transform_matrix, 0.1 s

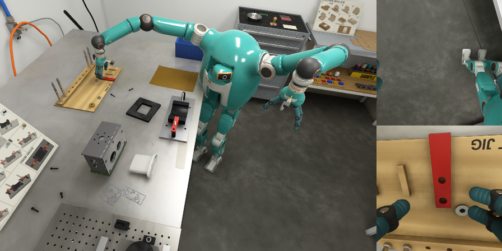R 504 -627 957, -3 -20 -98, 86 49 -13, 64, tips 0 -41 141, 12 40 142, -12 39 141. L 352 435 1193, 1 1 -100, 0 -100 -1, 126, tips 0 75 145, 12 -74 147, -12 -74 147. Base. Camera 1105 482 1804, -55 -37 -75, -62 78 8
right matrix: -0.504 0.863 -0.034 0.504 0.849 0.488 -0.201 -0.627 -0.157 -0.130 -0.979 0.957; gripper: 0.064; thumb: 0.000 -0.041 0.141; index: 0.012 0.040 0.142; middle: -0.012 0.039 0.141
left matrix: 1.000 0.001 0.005 0.352 0.000 -1.000 0.005 0.435 0.005 -0.005 -1.000 1.193; gripper: 0.126; thumb: 0.000 0.075 0.145; index: 0.012 -0.074 0.147; middle: -0.012 -0.074 0.147
base: 0.000 0.000 0.000

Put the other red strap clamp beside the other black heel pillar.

right matrix: -0.503 0.864 -0.027 0.502 0.856 0.493 -0.158 -0.624 -0.123 -0.102 -0.987 0.957; gripper: 0.043; thumb: 0.000 -0.030 0.130; index: 0.012 0.028 0.131; middle: -0.012 0.027 0.131
left matrix: 1.000 0.001 0.005 0.352 0.001 -1.000 0.005 0.435 0.005 -0.005 -1.000 1.193
